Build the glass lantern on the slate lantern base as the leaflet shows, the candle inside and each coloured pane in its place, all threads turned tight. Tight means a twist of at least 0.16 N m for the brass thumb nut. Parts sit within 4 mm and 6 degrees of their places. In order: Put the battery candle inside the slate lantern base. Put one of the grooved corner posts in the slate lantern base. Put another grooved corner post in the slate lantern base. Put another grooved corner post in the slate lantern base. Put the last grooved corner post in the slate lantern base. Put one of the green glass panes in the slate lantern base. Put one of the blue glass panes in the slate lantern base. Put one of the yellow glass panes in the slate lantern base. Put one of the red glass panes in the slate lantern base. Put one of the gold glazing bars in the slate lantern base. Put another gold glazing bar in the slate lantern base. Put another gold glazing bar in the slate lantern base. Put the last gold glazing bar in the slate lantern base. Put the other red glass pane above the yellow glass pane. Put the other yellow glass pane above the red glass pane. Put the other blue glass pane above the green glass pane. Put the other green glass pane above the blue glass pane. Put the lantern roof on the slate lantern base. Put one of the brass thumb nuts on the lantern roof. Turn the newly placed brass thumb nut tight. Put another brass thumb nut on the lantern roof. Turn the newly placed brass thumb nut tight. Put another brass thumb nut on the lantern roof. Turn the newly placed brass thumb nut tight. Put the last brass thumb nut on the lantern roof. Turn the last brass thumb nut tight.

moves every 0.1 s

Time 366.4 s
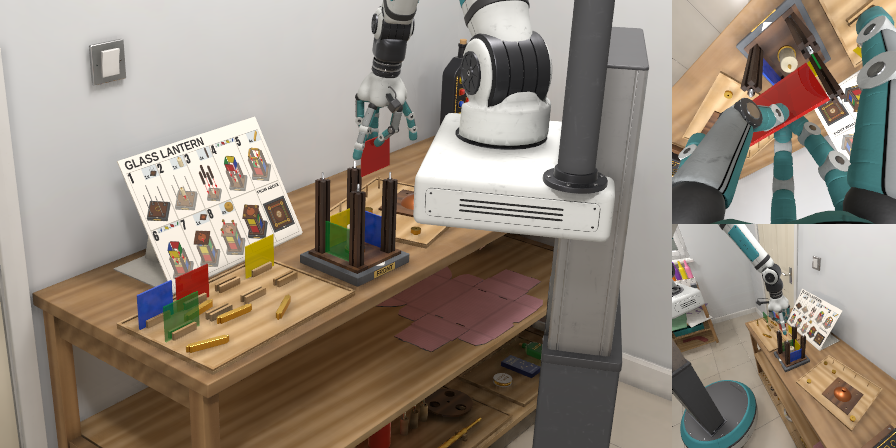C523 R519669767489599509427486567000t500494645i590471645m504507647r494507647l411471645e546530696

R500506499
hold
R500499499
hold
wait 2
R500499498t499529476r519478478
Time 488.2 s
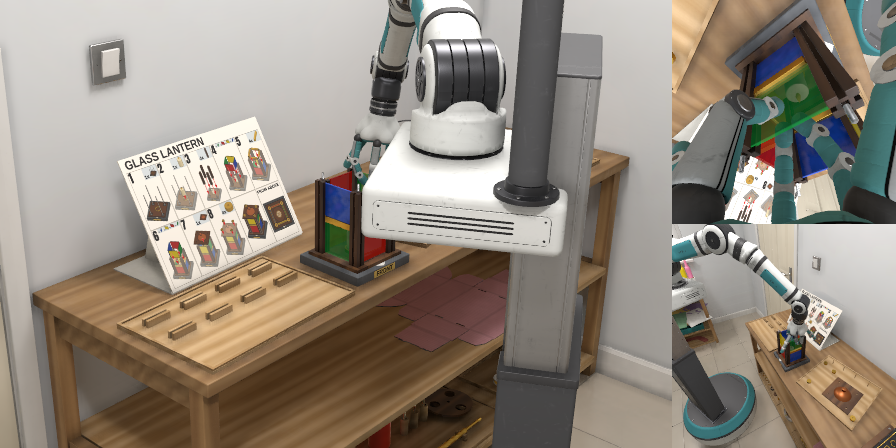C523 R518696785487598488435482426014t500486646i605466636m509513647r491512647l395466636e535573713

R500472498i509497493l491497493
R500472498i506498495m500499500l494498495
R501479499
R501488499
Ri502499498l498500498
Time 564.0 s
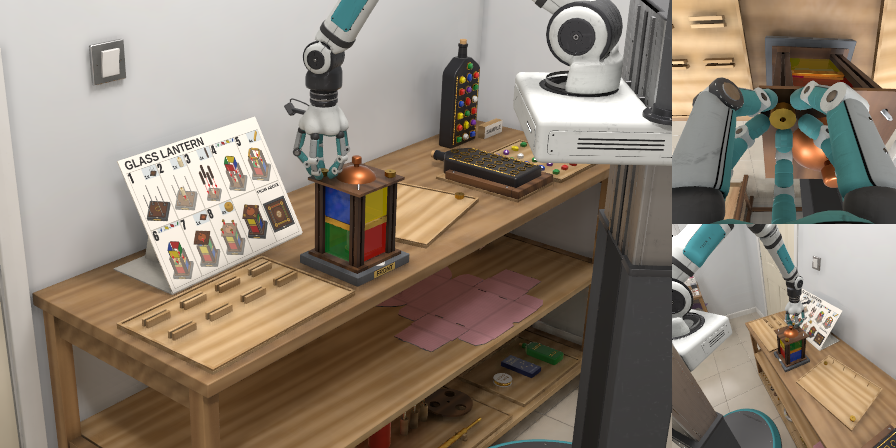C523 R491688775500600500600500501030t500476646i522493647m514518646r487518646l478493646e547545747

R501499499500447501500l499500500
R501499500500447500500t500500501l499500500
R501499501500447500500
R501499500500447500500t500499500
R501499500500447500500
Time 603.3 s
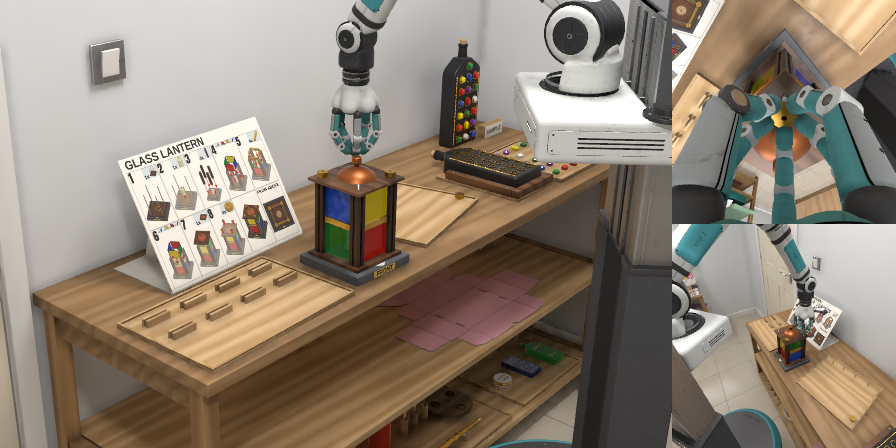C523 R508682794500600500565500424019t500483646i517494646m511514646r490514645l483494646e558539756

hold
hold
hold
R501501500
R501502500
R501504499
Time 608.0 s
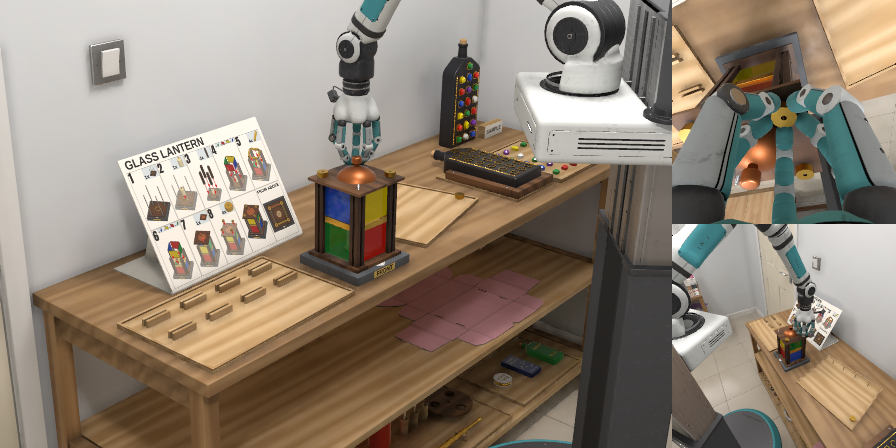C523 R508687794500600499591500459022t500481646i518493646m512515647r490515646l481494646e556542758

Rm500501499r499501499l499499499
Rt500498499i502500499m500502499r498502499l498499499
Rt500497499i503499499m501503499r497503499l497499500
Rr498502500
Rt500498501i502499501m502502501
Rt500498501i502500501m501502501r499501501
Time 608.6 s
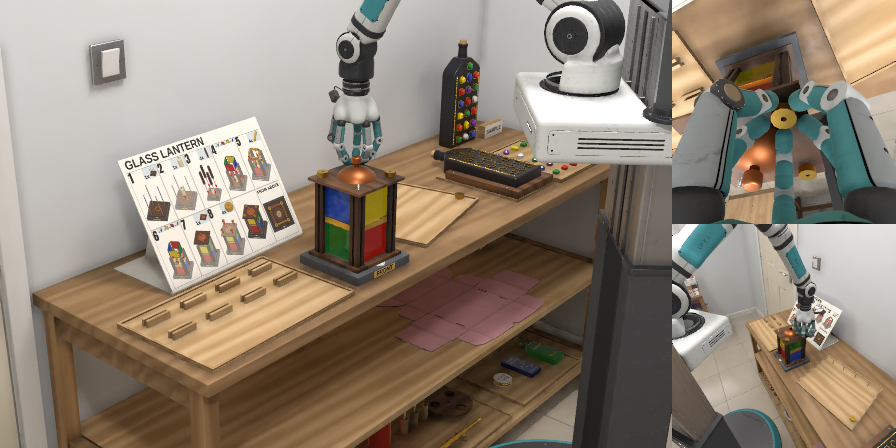C523 R508688794500600499591499458030t500477646i521492646m514519646r487518646l479493646e556542758

Ri502500501r499501501l499500501
Rr499501501
Rl499500501
hold
R501500499500495500500
R501500499500476500500
R501500500500457501500
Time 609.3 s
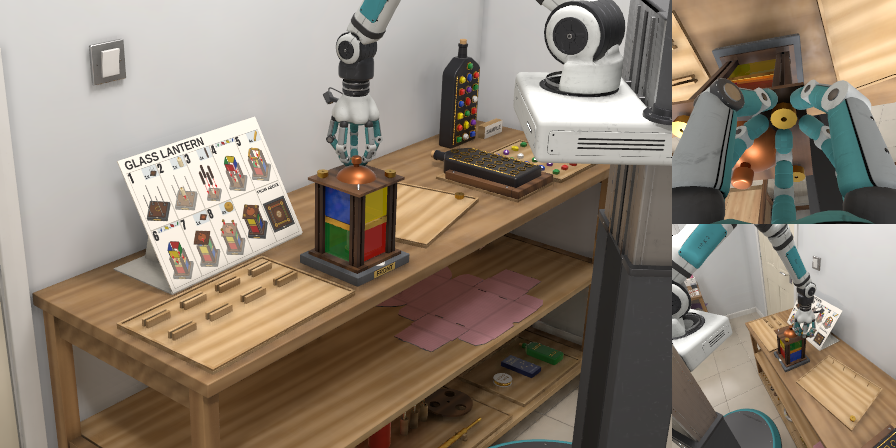C523 R508688794500600499598499481031t500476646i522493646m514519646r486519646l477493647e556543758

R501500500500449501500
R501500500500447500500
R501499499500447500500
R501499499500447500500
R501499500500447501500
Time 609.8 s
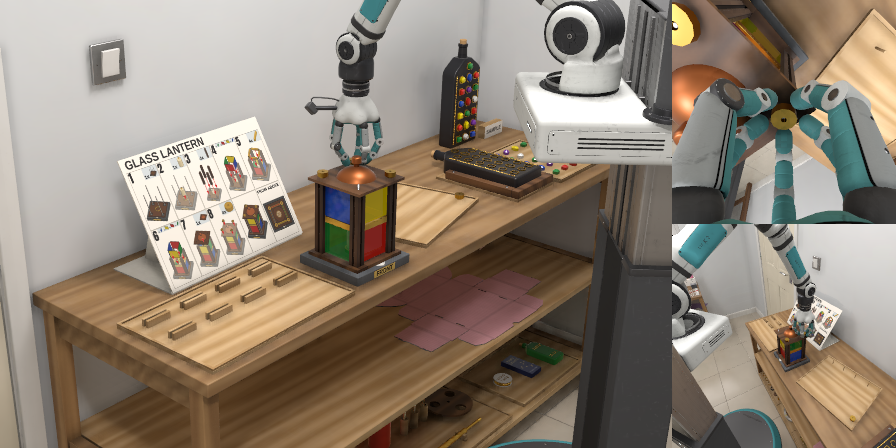C523 R508688794500600500569500572031t500476646i522493646m514519646r486519646l477493647e556543758

R501499500500447501500
R501499500500447500500
R501499499500447500500
R501499499500447500500
R501499500500447500500m501500500
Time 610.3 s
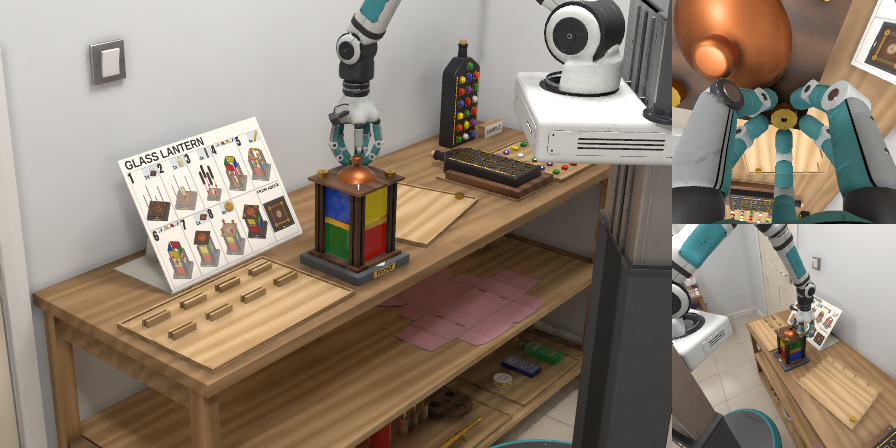C523 R508688794500600500478500597031t500476646i522493646m514519646r486519646l477493647e556542758

R501499500500447500500
R501499500500447500500
R501499499500447500500
R501499499500447500500
R501499499500447500500
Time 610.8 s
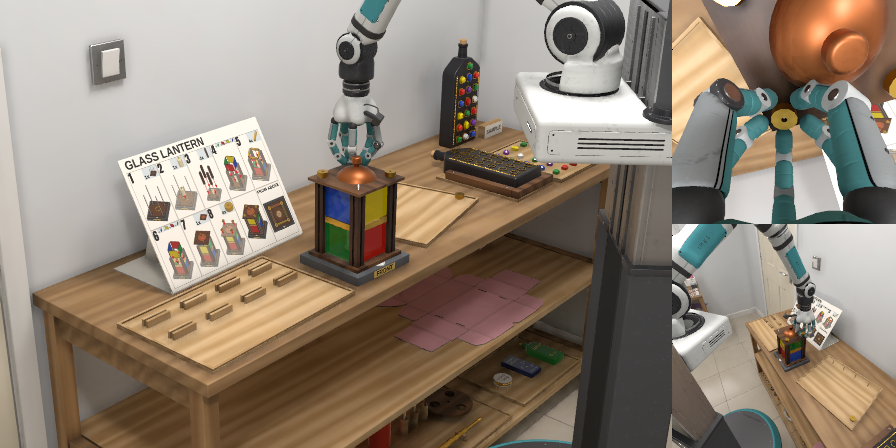C523 R508688794500600500406500534031t500476646i522493646m514519647r486519646l477493647e556542758

R501499500500447500500
R501499500500447500500
R501499500500447500500
R501499499500447500500
R501499499500447500500
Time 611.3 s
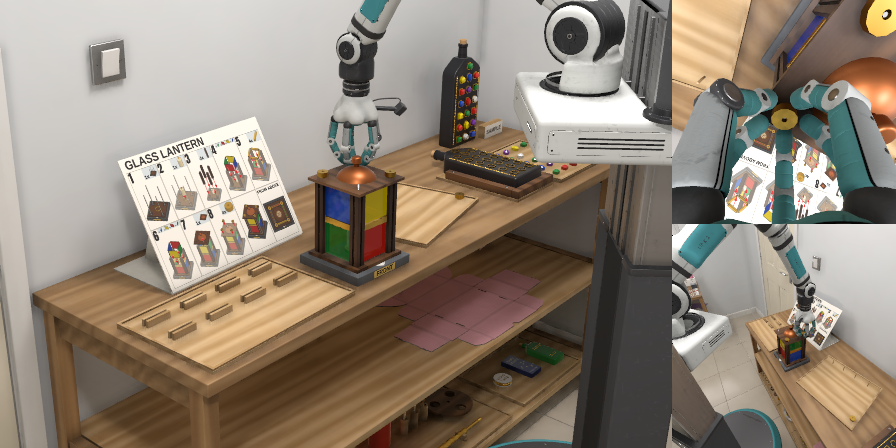C523 R508688794500600500415500448031t500476646i522493646m514519647r486519646l477493647e556542758

R501499500500447500500
R501499500500447500500
R501500500500447500500
R501499499500447500500
R501499499500447500500m499500500l501500500
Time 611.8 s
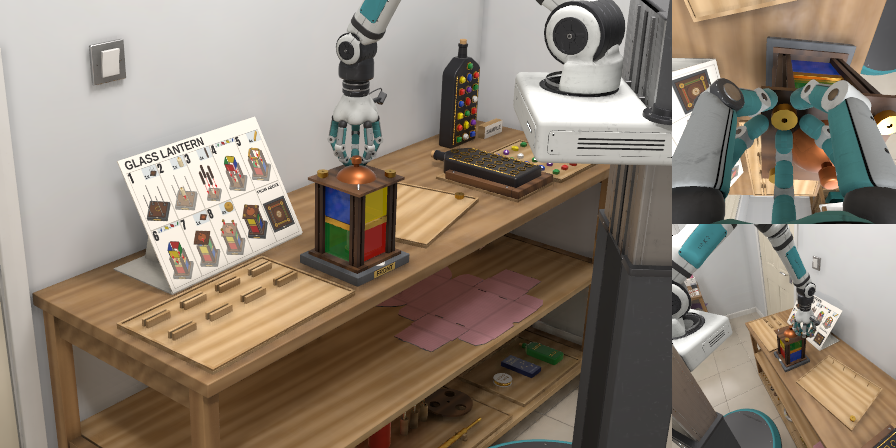C523 R508688794500600500507500400031t500476646i522493646m514519647r486519646l477493647e556543758

R501499499500447500500t500504500i497501500m497497500r502497500l505501500
R501499500500447500500m497496500r503496500
R501499500500462501500t500504500i496501500m497496500l505502500
R501499500499484501500t500504501i496501501m497496500r503496500l505502500
R501499499500497500500t500504501i496501501r501499500
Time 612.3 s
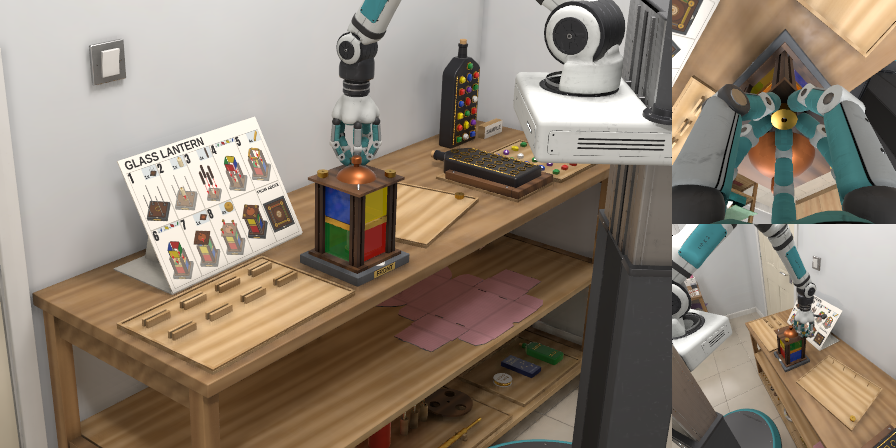C523 R508688794500600500565500424022t500482647i519494647m511515647r488516647l482494648e556542758

Rt500500499i499501499m499498499r501499499l503501498
Rt500503497i494502496m495494496r505494496l508503495
Rt500506496i490504494m493491494r507490494l512504493
Rr507491495l511504494
R501499500500507500500t500506497r506492495
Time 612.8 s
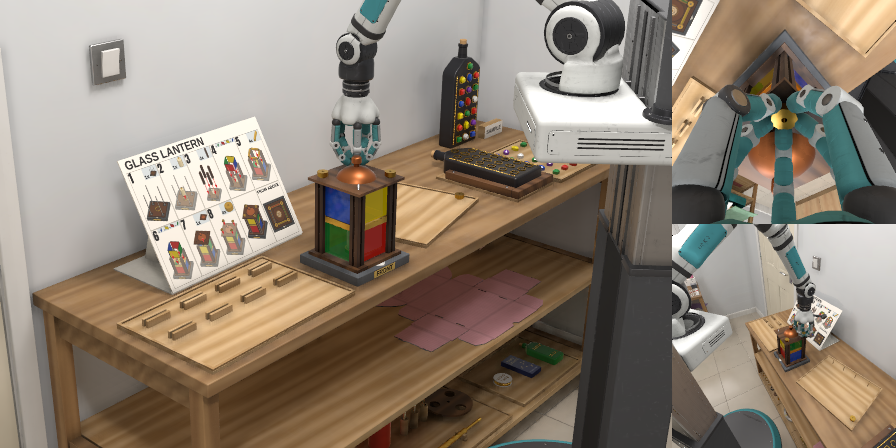C523 R508688794500600500564500423019t500482646i517494646m510514646r489514646l484495647e556543758

R501499500500526500500
R502499500500544500500l511503494
R502499500500552500500i491504495m493491494
R501499500500554500500t500507496i489505493m492490492r508490493l514503492
R501499500500554500500t500508495i487505492m491488491r509489492l515504491
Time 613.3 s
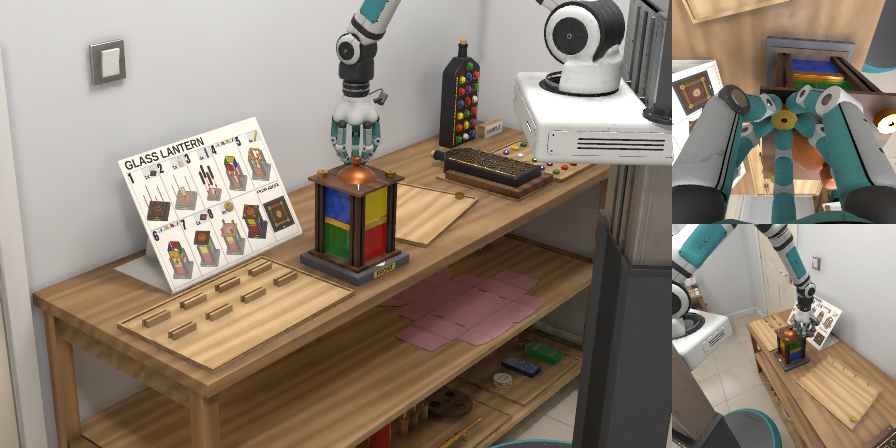C523 R508688794500600500485500401019t500483645i517494646m510514646r489514646l484495646e556543758

R501498500500553500500m491489492
R501498500500553500500t500508496l515504492
R501498500500553500500l515503492
R501498499500553500500
R501498500500553500500
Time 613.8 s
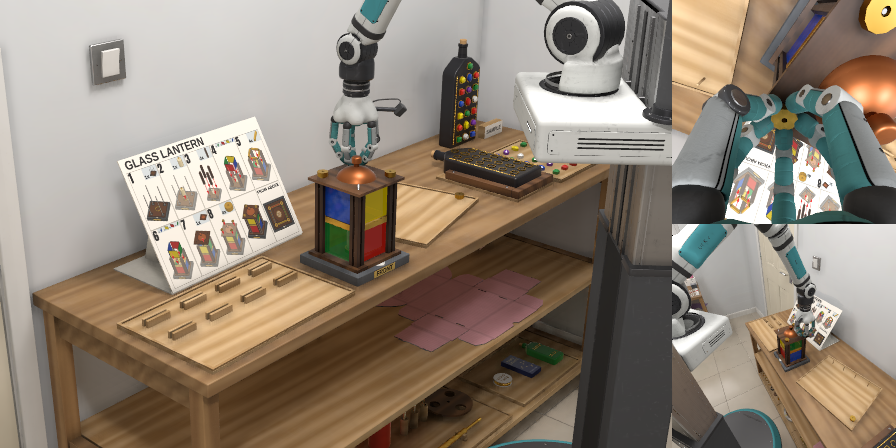C523 R508688794500600500409500459018t500483645i517494646m510514646r490514646l484495646e556543758

R501498500500553500500
R501498500500553500500
R501498499500553500500
R501498499500553500500
R501498500500554500500
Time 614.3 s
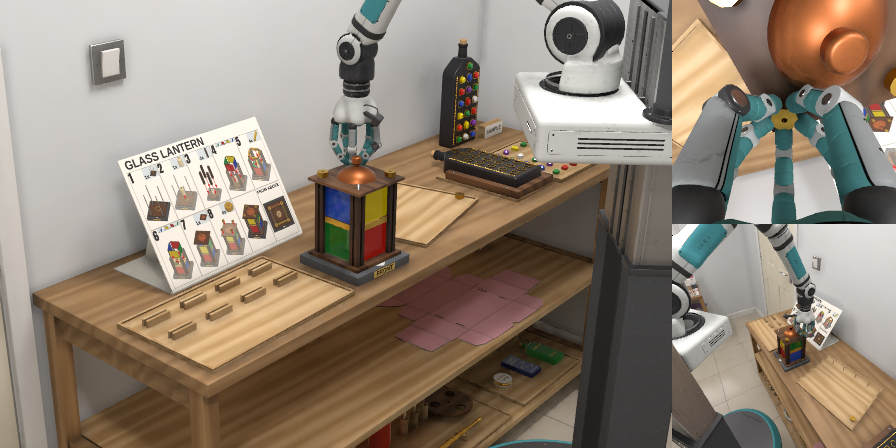C523 R508688794500600500411500545018t500483645i517493646m511514646r490514646l484495646e556543758

R501498500500554500500
R501498500500553500500i488507493r508489493
R501498500500553500500
R501498500500553500500
R501498500500553500500
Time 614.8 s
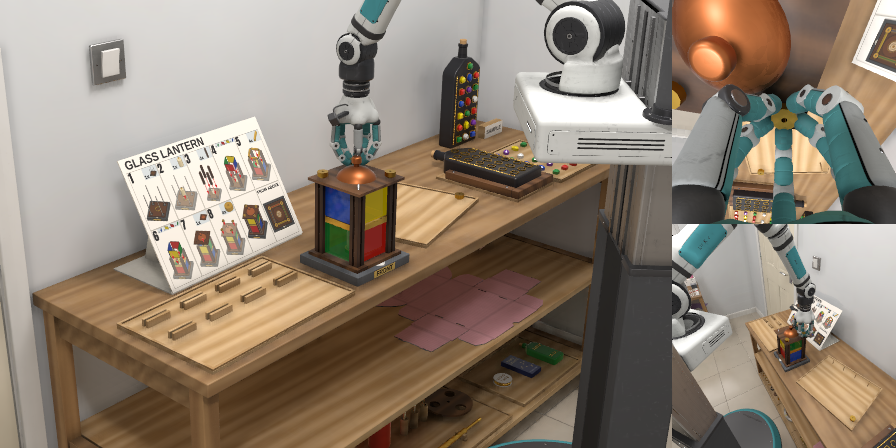C523 R508688794500600500499500600018t500483646i517494646m511514646r490514646l484495646e556543758

R501498500500553500500
R501498500500553500500
R501498500500553500500
R501498500500554500500
R501498500501554500500
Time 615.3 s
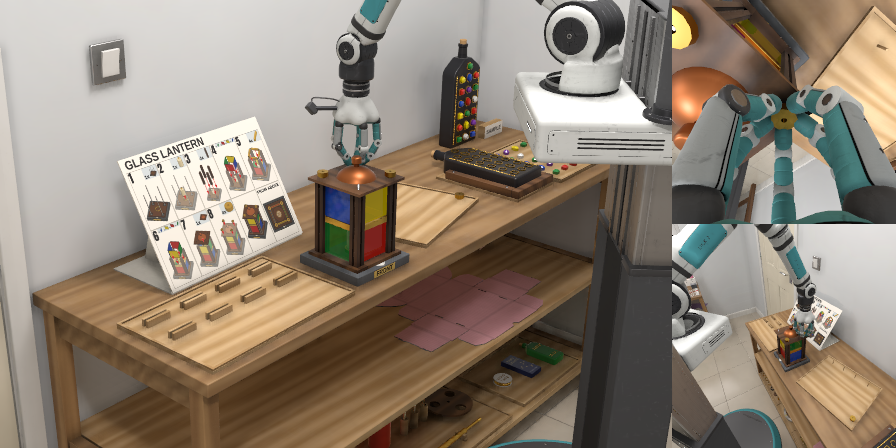C523 R508688794500600499578500563018t500483646i517494646m510514646r489514646l484494646e556543758

R501498500501553500500
R501498500500553500500t500507496i490505494m492492494r507492494l512502493
R501498500500553500500t500503499i496502498m497497498r503497498l505501498
R501498500500552500500t500499500i501500500m501500500r499500500l499500500
R501498500500535500500m501500500
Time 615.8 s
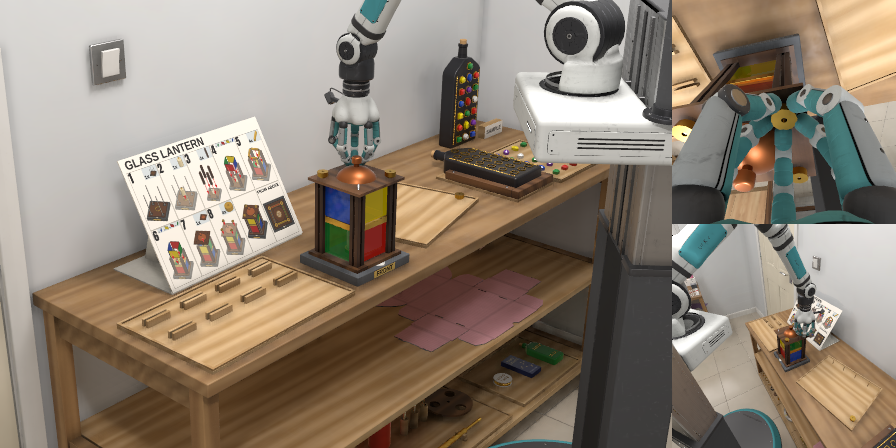C523 R508688794500600499593500463021t500482646i518494646m511515646r488515646l482494647e556543758

R501498500500514500500t500499500i501500500m501500500r500500499
Rt500499500i501500500m500501500r500500499l500499500
Rt500497500i503499500m501502500r499502500l499498500
Rt500497500m501503499r498503500l498498499
Rl498498499
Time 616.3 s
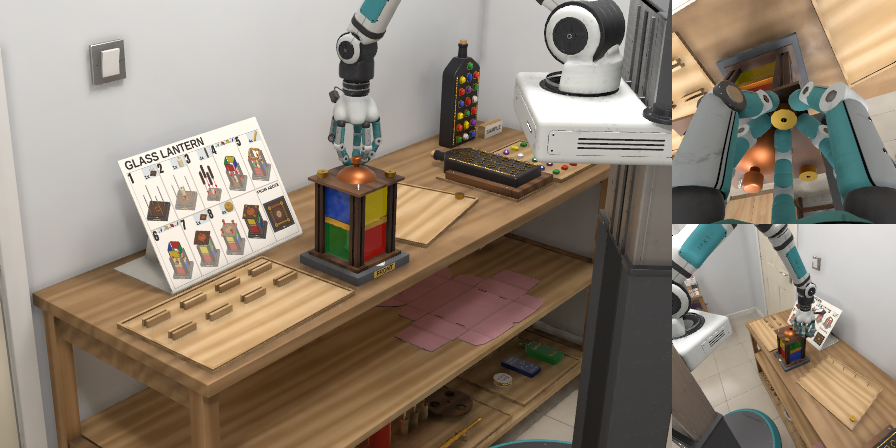C523 R508688794500600499591500458026t500479646i520493646m512516646r487516646l480493647e556543758

R502500499500492500500m501502500l497499499
R502500499500472500500t500499500i501500500m501502501r500502500l497500500
R501499499500454500500t500498500i501500500m501502501
R501499500500447500500
R501499500500447500500i501500500m501501500
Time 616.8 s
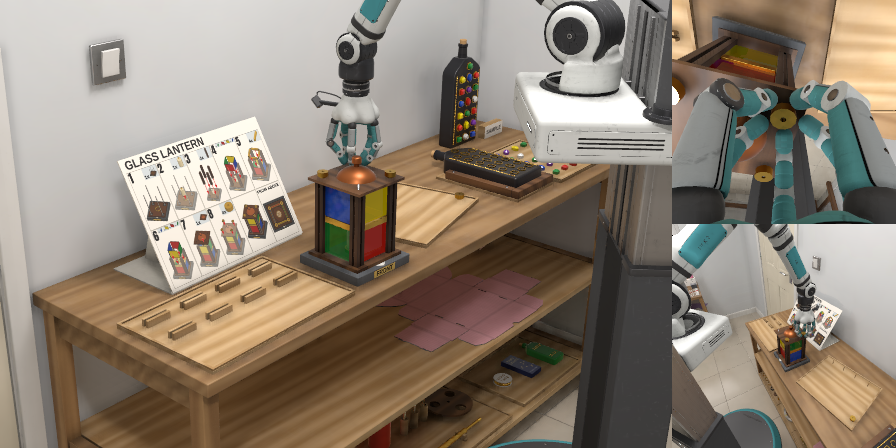C523 R508688794501600500597500524031t500476646i522493646m513519646r486519646l477493646e556543758

R501499499500447501500
R501499499500447501500
R501499500500447500500
R501499500500447500500
R501499499500447500500
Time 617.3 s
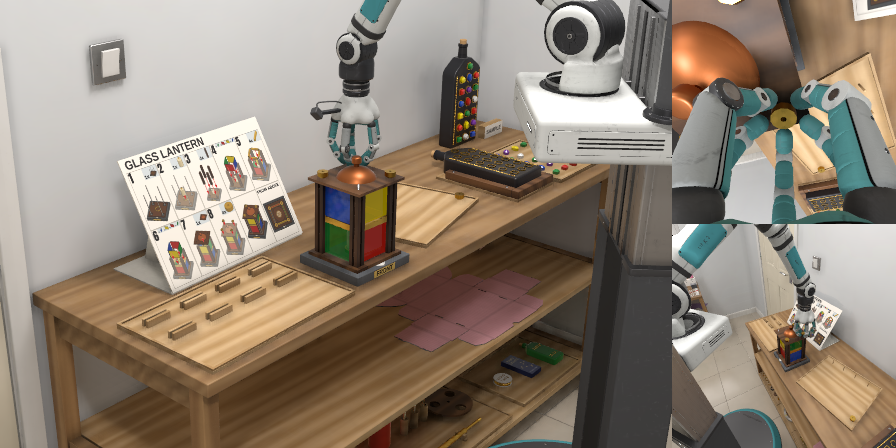C523 R508688794500600500542500591032t500476646i523493646m514520646r486519646l477493646e556543758

R501499499500447500500
R501499500500447500500
R501499500500447500500
R501499500500447500500
R501499499499447500500
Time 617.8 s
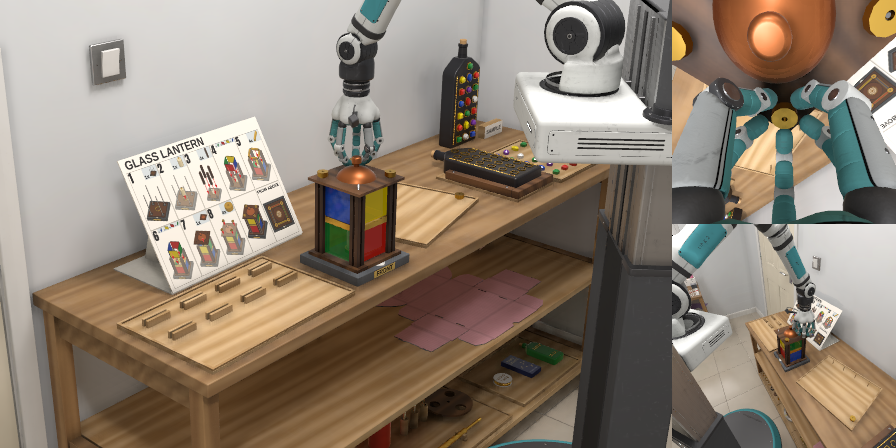C523 R508688794500600500438500579032t500476646i523493646m514520646r486519646l477493646e556542758

R501499499499447500500
R501499500500447500500
R501499500500447501500
R501499499500447501500
R501499500500447500500
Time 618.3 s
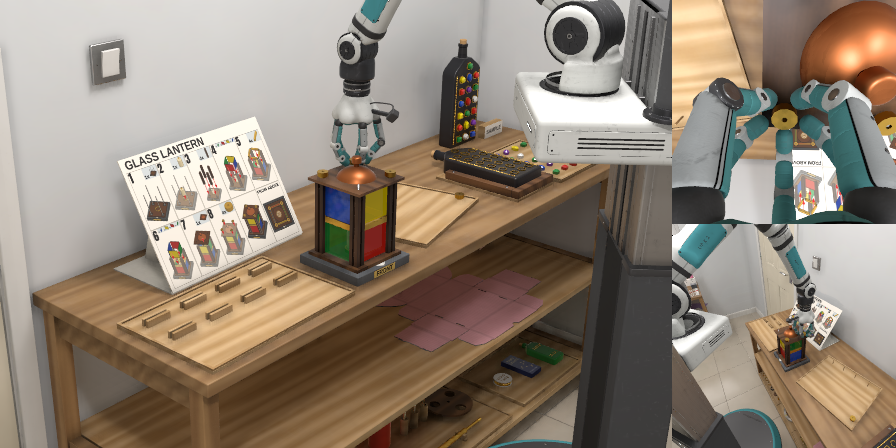C523 R509688794500600500400500491032t500476646i523493646m514520646r486519646l477493646e556542758

R501499500500447500500
R501499499500447500500
R501499499500447500500
R501499500500446500500
R501499500500447501500
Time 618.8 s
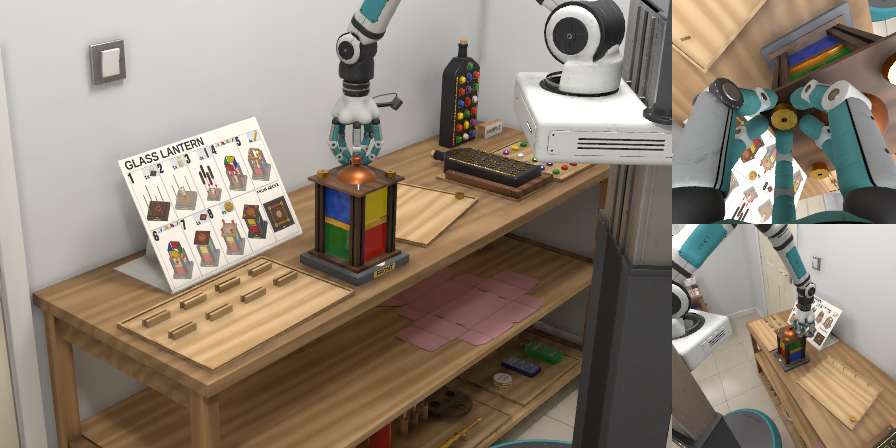C523 R508688794500600500454500411032t500476646i523493646m514520646r486519646l477493646e556543758

R501499499500447501500
R501499499500447500500
R501499500500447500500i499500500m499499500l501500500
R501499500500447500500t500504500i496501500m498497500r502497500l504501500
R501499500500449501500
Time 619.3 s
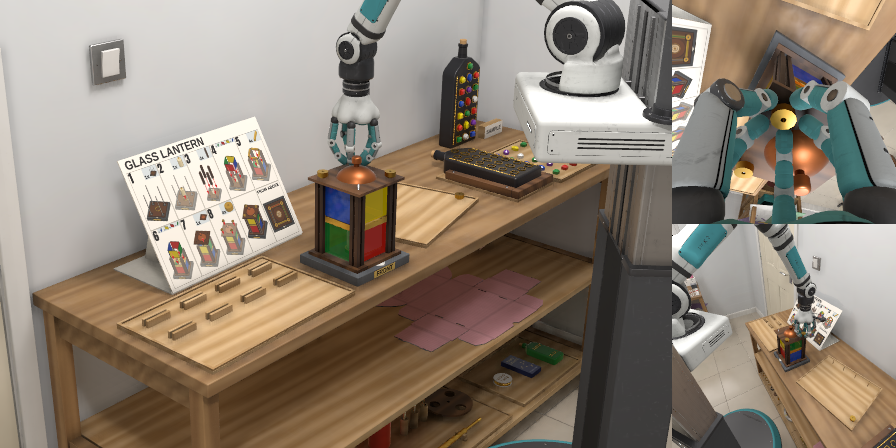C523 R508688794501600500549499413028t500478646i521493646m513518646r487518646l479493646e556543758

R501499499500467501500i496501500m498496500l504501500
R501499499500488500500t500504500i496501500m497496500r502497500l504501500
Ri496501500r502497500l504501500
R501500500500500500500t500500501i497501500m498497500r502497500
Rt500502499i497501498m498497498r501498498l503501498
R501500500500503500500t500506497i492503496m494492495r505493496l509503495
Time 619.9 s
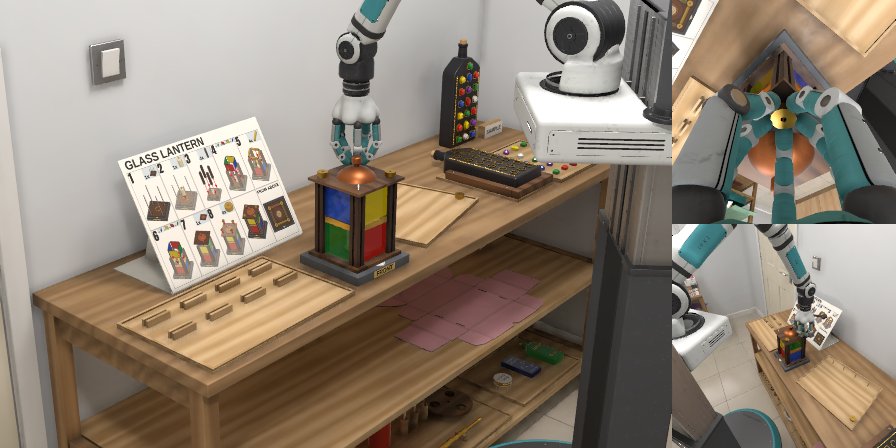C523 R508688794500600500565499424022t500481647i517494647m511515647r489515647l482494647e556543758

R501500500500520500500t500510494i487504492m491488491r508489492l514505491
R501500499501540500500t500510494i487505492r508488492
R501499499501551500500t500509495l514504492
R501499500500553500500r506488493
R501499500500553500500l514503493
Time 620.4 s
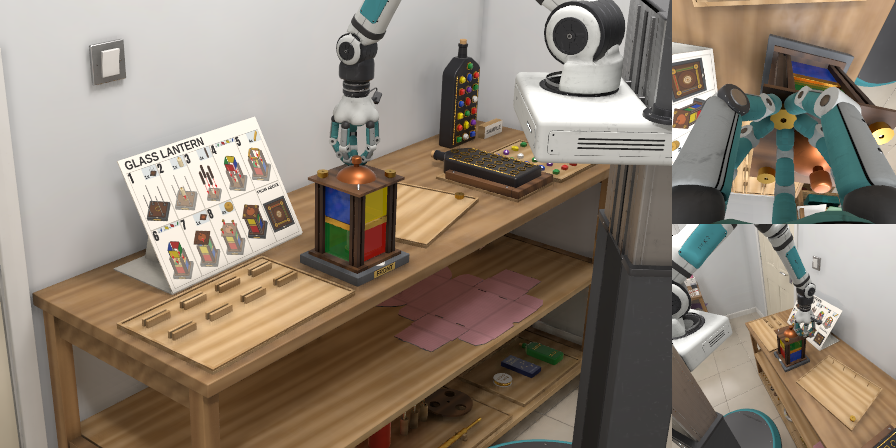C523 R508688794500600500511500401019t500482645i515494646m510513646r491515645l483495646e556543758

R501499500500553500500
R501499500500553500500
R501499500500554500500
R501499500500554500500
R501499500500553500500
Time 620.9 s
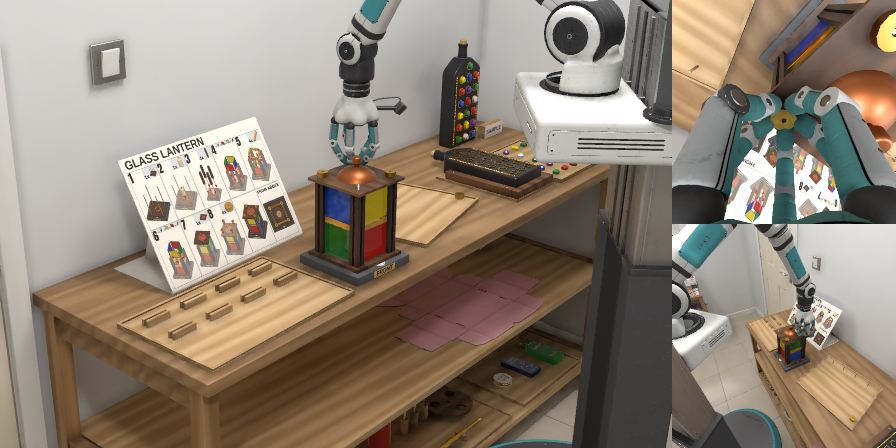C523 R508688794500600500416500445019t500482645i515494645m510514646r491515645l483495646e556543758

R501499500500553500500i489506493r505488493l514502492
R501499500500553500500
R501499500500553500500
R501499500500553500500
R501499500500553500500
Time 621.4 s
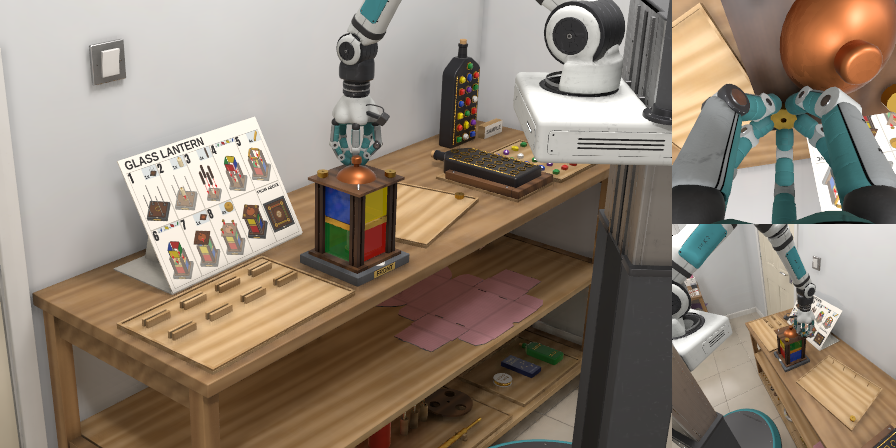C523 R508688794500600500405500531019t500482646i516494646m510514646r490515645l484494646e556543758

R501499500500553500500
R501499500500553500500
R501499500500553500500
R502499500500554500500
R502499500500554500500
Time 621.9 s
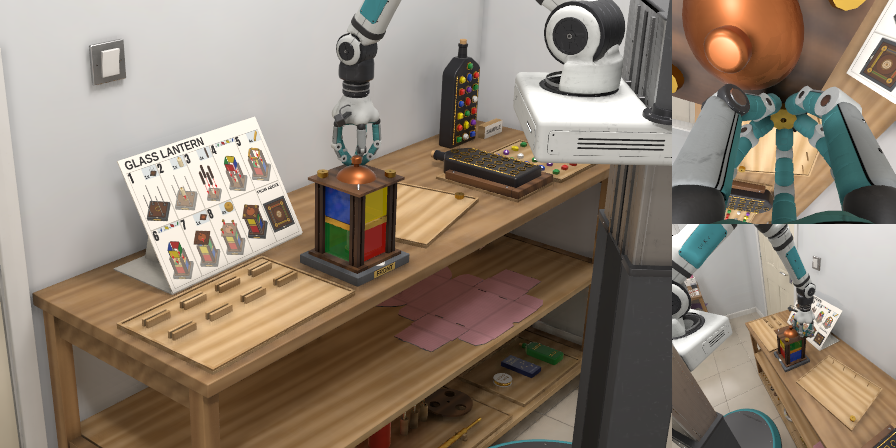C523 R508688794500600500484500599019t500482646i516494646m510514646r490514645l484494646e556543758

R502499500500553500500
R502498500500553500500i488506493m492489493r504488494
R501498500500553500500
R501499499500553500500
R502499499500553500500
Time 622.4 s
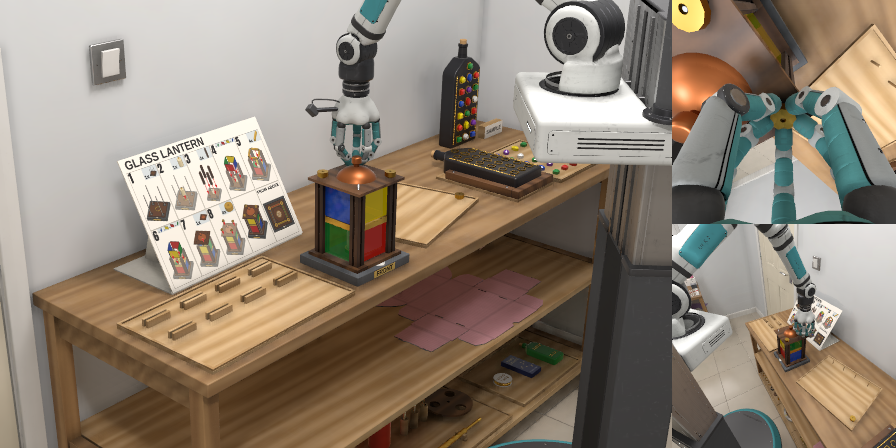C523 R508688794500600500574500567019t500482646i516495645m510514646r489514645l483494646e556543758

R501498499500553500500
R501498499500553500500i489506494m493489494l513504493
R501499499500553500500t500504498i495503497m497495497r503495497l506502497
R501499499500554500500t500499500i500499500m500500499r501500500l500499500
R501499499500542500500m500501500r499500500
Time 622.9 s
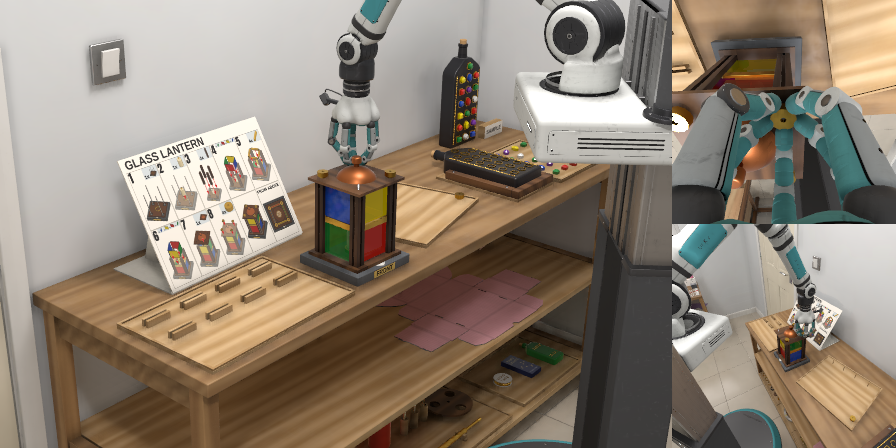C523 R508688794500600500599500484020t500482646i516494646m510514646r490515646l483494646e556543758

R501499500500520500500t500499500i501500500m500501500r499500500l499499500
Rr499500500
Rt500499500i502501500m501501500r498501500l499500500
Rt500497499i503500499m502502499r497502499l497499499
Rt500498500
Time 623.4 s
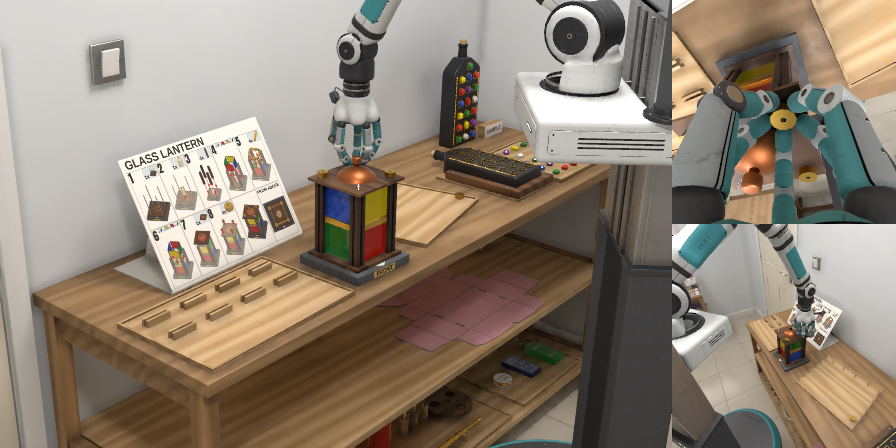C523 R508688794500600500591500458026t500478646i519494645m512516645r487517645l480493646e556543758

R501499499500498500500i503499500m502502500r499501500l498499500
R501499499500480500500t500499501i503499501m502502501r499501501l498500501
R501499499500459500500t500499501m501502501r500501501
R501499500500449500500m501502501r500501501
R501499500500447500500t500499500l499500500
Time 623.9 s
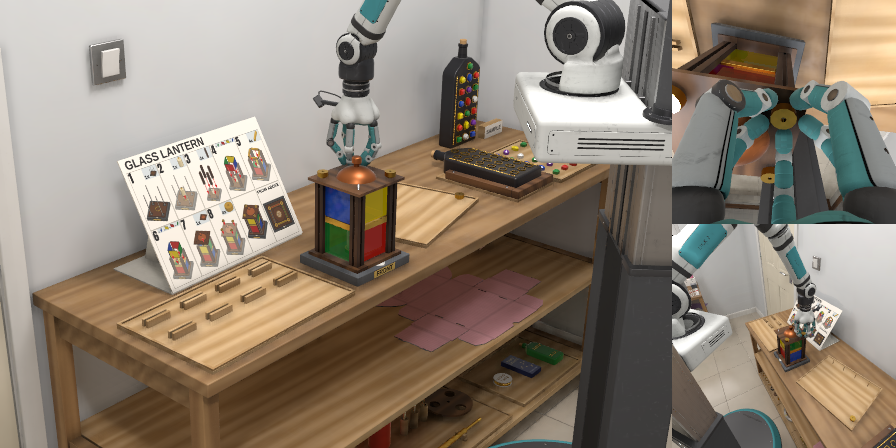C523 R508688794500600500599500516031t500477647i522493646m514519646r486519646l478493646e556543758

R501499500500447501500
R501499499500447501500i501500500
R501499499500447500500
R501499500500447500500
R501499500500447500500
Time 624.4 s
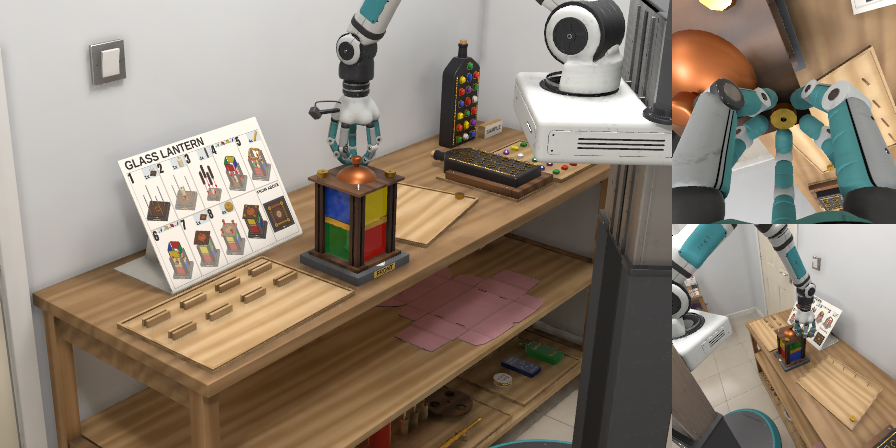C523 R508688794500600500540500592031t500476646i523493646m514519646r486519647l477492646e556543758

R501499500500447500500
R501499499500447500500
R501499499500447500500
R501499499500447500500
R501499500499447500500
